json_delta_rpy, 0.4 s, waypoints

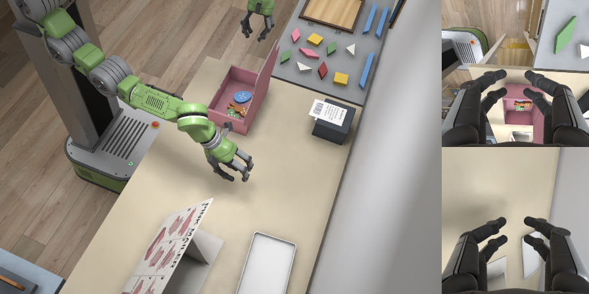R 740 -314 118, 56 4 -83, 83 1 56, 29, tips 19 -23 147, 18 23 147, -18 23 146, -18 -23 147. L 582 244 132, -1 -24 -97, 100 2 -1, 30, tips 18 23 147, 18 -23 147, -18 -23 147, -18 23 147. Base. Camera 891 -876 1179, -19 50 -85, 92 39 2

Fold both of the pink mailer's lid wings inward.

{"right": {"position": {"x": -14.5, "y": 18.5, "z": 12.2}, "rotation": {"roll": -13.1, "pitch": 7.8, "yaw": 30.9}, "index": {"index_x": 0.0, "index_y": -0.1, "index_z": 0.0}, "middle": {"middle_x": 0.0, "middle_y": 0.5, "middle_z": 0.0}, "ring": {"ring_x": 0.0, "ring_y": 0.1, "ring_z": 0.1}}, "left": {"position": {"x": 22.3, "y": -7.0, "z": 6.8}, "rotation": {"roll": -1.0, "pitch": -0.7, "yaw": 0.5}, "grip": 0.23, "thumb": {"thumb_x": 0.0, "thumb_y": 0.1, "thumb_z": 0.0}, "index": {"index_x": 0.0, "index_y": -0.1, "index_z": -0.1}, "middle": {"middle_x": 0.0, "middle_y": -0.1, "middle_z": -0.1}, "ring": {"ring_x": 0.0, "ring_y": 0.1, "ring_z": -0.1}}, "base": {"forward": 0.1, "left": 0.0, "turn_left": 0.0}}
